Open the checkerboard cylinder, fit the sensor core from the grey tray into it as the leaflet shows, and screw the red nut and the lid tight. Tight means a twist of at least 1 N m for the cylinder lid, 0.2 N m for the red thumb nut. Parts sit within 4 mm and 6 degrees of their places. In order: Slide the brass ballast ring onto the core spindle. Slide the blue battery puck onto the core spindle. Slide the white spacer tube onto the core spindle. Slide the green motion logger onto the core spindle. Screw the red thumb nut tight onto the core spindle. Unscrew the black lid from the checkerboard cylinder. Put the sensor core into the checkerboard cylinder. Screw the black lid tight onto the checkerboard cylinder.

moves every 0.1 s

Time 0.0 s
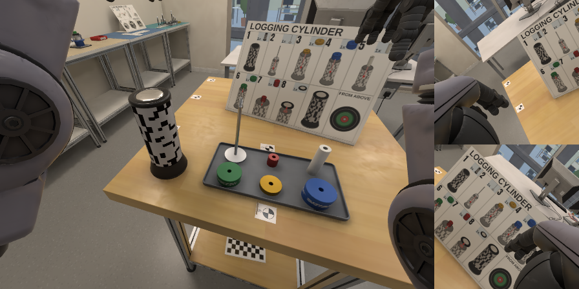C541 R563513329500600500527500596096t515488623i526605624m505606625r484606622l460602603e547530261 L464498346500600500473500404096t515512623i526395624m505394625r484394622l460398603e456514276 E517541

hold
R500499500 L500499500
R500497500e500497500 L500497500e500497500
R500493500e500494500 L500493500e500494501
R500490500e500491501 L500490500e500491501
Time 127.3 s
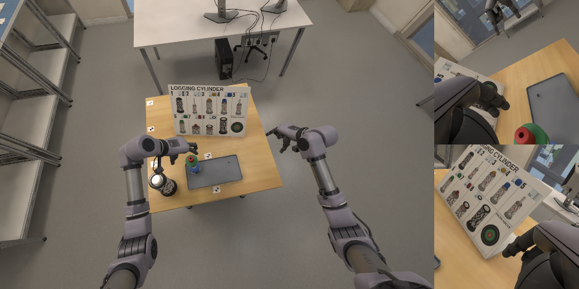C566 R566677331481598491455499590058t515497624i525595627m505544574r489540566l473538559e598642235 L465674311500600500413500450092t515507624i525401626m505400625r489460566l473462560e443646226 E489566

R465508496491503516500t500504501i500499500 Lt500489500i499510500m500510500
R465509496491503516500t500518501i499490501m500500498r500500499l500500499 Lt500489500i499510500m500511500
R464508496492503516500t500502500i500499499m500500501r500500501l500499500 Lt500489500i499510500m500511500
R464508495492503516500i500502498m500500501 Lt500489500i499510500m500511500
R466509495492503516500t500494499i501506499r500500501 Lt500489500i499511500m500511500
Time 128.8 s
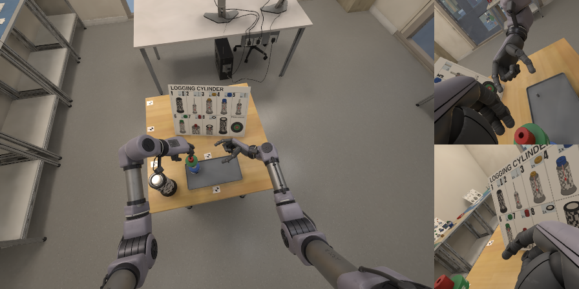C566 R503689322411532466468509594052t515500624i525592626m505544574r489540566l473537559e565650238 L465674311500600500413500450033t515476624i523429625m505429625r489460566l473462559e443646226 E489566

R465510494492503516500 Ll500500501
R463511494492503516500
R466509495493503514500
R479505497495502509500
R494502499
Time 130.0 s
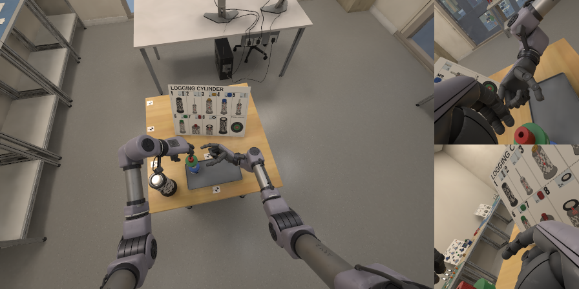C566 R487693320405506468469513594052t515500624i525592626m505544574r489540566l473537559e556648243 L464674311500600500413500450036t515479624i523428625m505428626r489460566l473462560e443646226 E489566

hold
hold
R489501496 L503503501500493500500
R478502492 L507505502500487500500
R473502490 L508507501500485500500
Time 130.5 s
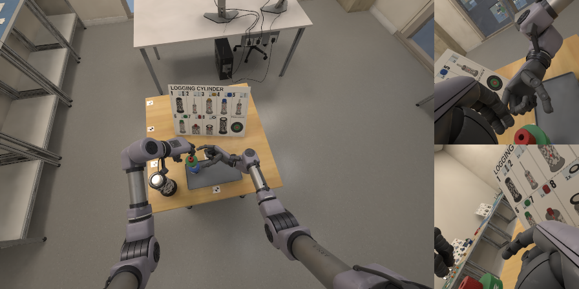C566 R481693317405506468469513594052t515500624i525592626m505544574r489540566l473537559e552648242 L466675312500600500420500439036t515479624i523428625m505428626r489460566l473462560e445647224 E489566

R474502491 L508506503500485500500
R474502491 L509506503500485500500
R476502491 L508506503501486500500
R486502495 L505504501501492500500
R495501498
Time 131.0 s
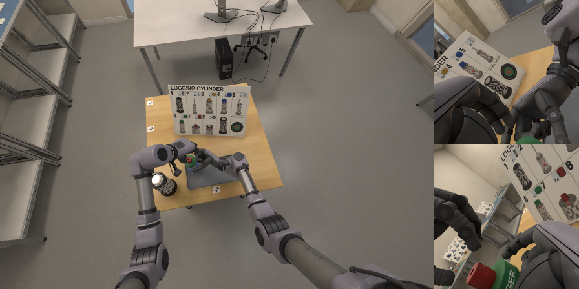C566 R470694313405506468469513594052t515500624i525592626m505544574r489540566l473537559e544648240 L470678313500600500436500423036t515479624i523428625m505428626r489460566l473462560e451649220 E489566

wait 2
Rt500501500
Rt500505500i500496500
Rt500508500i499493500
Rt500511500i499490500
Rt500511500i499489500
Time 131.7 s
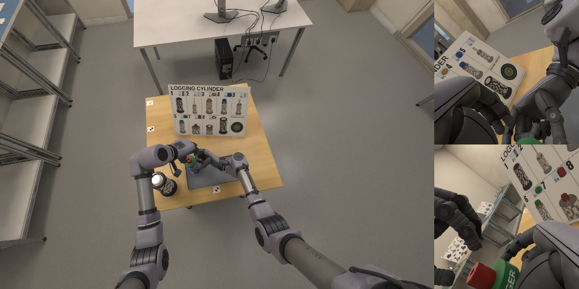C566 R470694313405506468469513594041t515508624i524585626m505544574r489540566l473537559e544648239 L470678313500600500435500424036t515479624i523428625m505428626r489460566l473462560e451649219 E489566

Rt501500500i500500499
Rt501505500i500495500m500500499r500500499l500501499
Rt501514499i499487499m500500497r500500497l500500498
Rt501524496i498477496l500500497
Rm500500497r500500497
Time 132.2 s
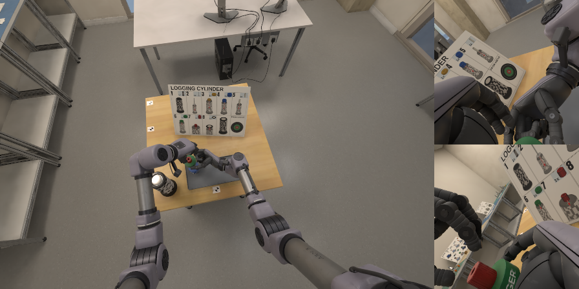C566 R470694313405506468469513594033t515513624i523579626m505544572r489540564l473537557e544648239 L470678313500600500435500424036t515479624i523428625m505428626r489460566l473462560e451649219 E489566

Rt502525495i498477495m500500497r500500497l500500498
Rm500500497r500500497l500500498
Rm500500497r500500497l500500498
Rm500500497r500500497l500500498
hold
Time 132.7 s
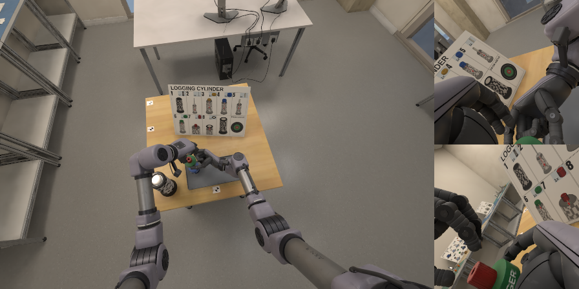C566 R470694313405506468469513594033t515513624i523579626m505544567r489540560l473537554e544648239 L470678313500600500435500424036t515479624i523428625m505428626r489460566l473462560e451649219 E489566

Rm500500497r500501497l500501498
R500503499
R502505499500500499500m500500497
R502505498m500501498r500501499l500501499
hold
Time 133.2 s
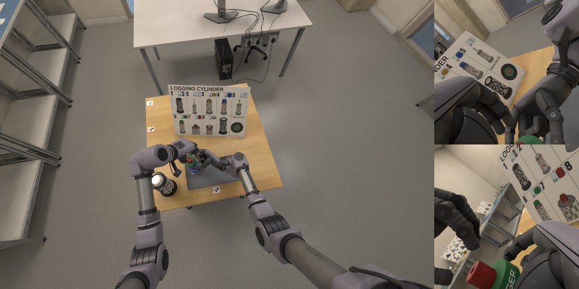C566 R470695313405506468469513594033t516513624i523579626m505545563r488542556l473539552e545648240 L470678313500600500435500424036t515479624i523428625m505428626r489460566l473462560e451649219 E489566

hold
Rr500501499l500501499
R500504498 L500501499t500499500i500501500m500501500
L498509498t500496499m500502499r500500499
L496517498t501492499i500503500m500504499r500500498l500500498
L496519498t500499500i500499500m500501500r500500499l500500499
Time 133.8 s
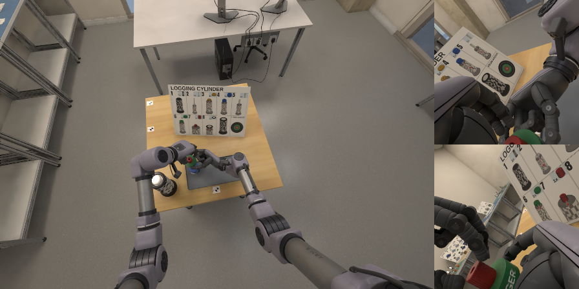C566 R470695313405506468469513594033t516513624i523579626m505545563r488543555l472540551e545648240 L469683313500600500435500424029t515474624i523430625m505431625r489460565l473462559e451649218 E489566

L498515499t500502501i500500501m500499501r500500501l500500501
L500508499t500504501r500500501l500500501
L500503499i500501500m500499500
Lt500501500
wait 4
L500500499
Rt500524495
hold
hold
Lt500496500i500503500m500503500
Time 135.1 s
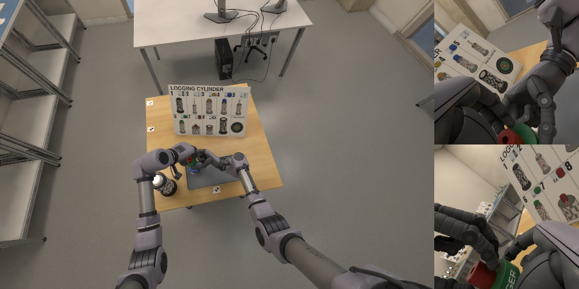C566 R470695314405506468469513594034t516513624i523579626m505545563r488543555l472540551e545648240 L469686313500600500435500424033t515477625i523430625m505429625r489460566l473462560e450649217 E489566

Lt500492500i499507500m500507500
Lt500490500i499510500m500510500
Lt500496499i500502499m500502499
Lt501485495i500506498m500506497r500500498l500500498
Lt503471488i499512495m500512494r500500497
Lt505463482i499518493m500517492l500500497
